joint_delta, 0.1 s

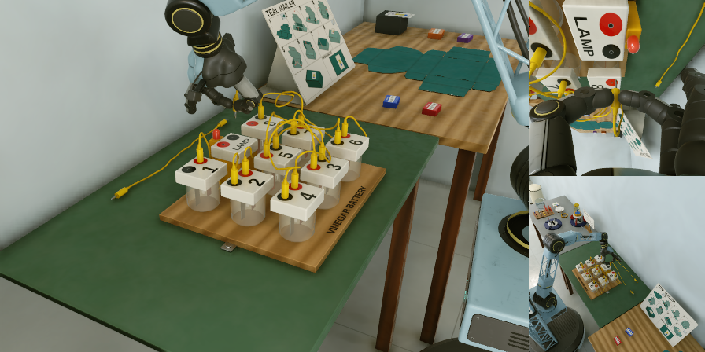R joints -20 23 -17 97 -25 67 22, 704 -55 164, -2 -50 -87, 99 -10 4, 5, tips 0 -16 158, 30 97 176, 0 12 161, -30 95 176. Torso joints 265. Base. Camera 215 894 598, 35 -80 -50, -92 -40 0

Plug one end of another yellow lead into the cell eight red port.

R512493492460515557490495t500508495i500500500m500486492r500500500 B500500500
